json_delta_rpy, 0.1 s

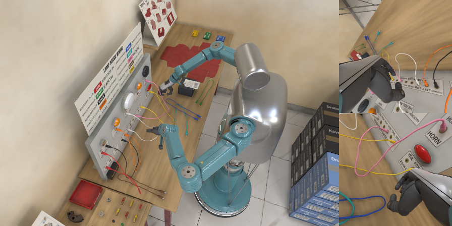R 573 -222 57, 0 0 -100, 88 47 0, 7, tips 18 31 106, 18 63 107, 6 43 74. L 516 199 208, 92 -6 -38, 32 70 64, 13, tips 18 -27 107, 18 -67 108, 6 -43 74. Base. Camera 154 931 1329, 20 -61 -77, -95 -32 0

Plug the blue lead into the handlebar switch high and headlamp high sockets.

{"right": {"position": {"x": 0.2, "y": 0.0, "z": -13.0}, "rotation": {"roll": 0.0, "pitch": 0.0, "yaw": 0.5}}}
